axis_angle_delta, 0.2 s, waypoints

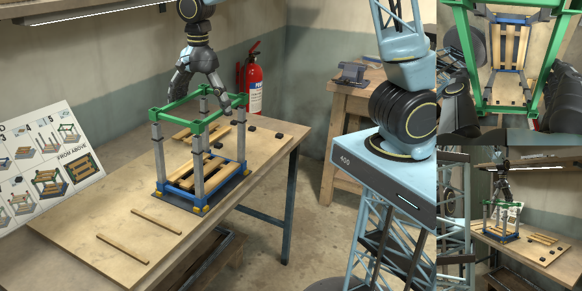R 459 -382 310, 0 -1 -100, 54 -84 1, 152, tips 0 -95 175, 30 89 177, 0 89 177, -30 89 177. Base. Camera 831 584 718, -36 -81 -47, -91 41 -2

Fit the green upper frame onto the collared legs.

position: 0.1 -0.3 -0.2; rotation: 0.80 0.43 -0.43 1.2; gripper: 14.5; thumb: 0.0 3.4 1.0; index: 0.0 -1.7 0.5; middle: 0.0 -1.8 0.5; ring: 0.0 -1.3 0.4
base: 0.0 0.0 0.0
